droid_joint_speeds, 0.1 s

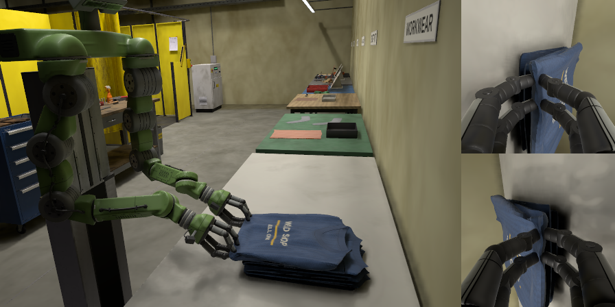R joints -21 -29 15 104 139 41 25, 502 -112 877, 86 2 -51, -51 -1 -86, 0, tips 18 -2 146, 18 14 146, -18 11 147, -18 -6 146. L joints -31 -24 11 104 124 51 38, 498 82 877, 87 2 -50, 50 1 87, 1, tips 20 6 146, 18 -12 146, -18 -8 145, -18 10 145. Torso joints 775. Base. Camera 780 -1009 1448, -28 92 -28, 96 27 -5

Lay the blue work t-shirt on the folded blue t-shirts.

[0.00, 0.00, 0.00, 0.00, 0.00, 0.00, 0.00, 1.00, 0.000, 0.000, 0.000, 0.000, 0.000, 0.000, 0.000, 0.000, 0.000, 0.000, 0.000, 0.000, 0.01, 0.02, -0.01, -0.03, 0.01, -0.02, 0.00, 1.00, 0.000, 0.000, 0.000, 0.000, 0.000, 0.000, 0.000, 0.000, 0.000, 0.000, 0.000, 0.000, 0.000, 0.000, 0.000, 0.00]
